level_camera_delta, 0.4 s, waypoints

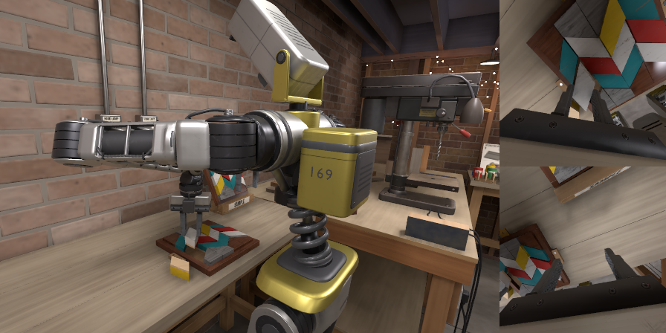R 1 287 998, 0 100 0, 72 0 69, 80. L -161 359 728, 0 100 1, 100 0 2, 33. Base. Camera 439, 1 20 98, 100 -4 0

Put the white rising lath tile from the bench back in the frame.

R500500500 L499514499500500500495 B500500500
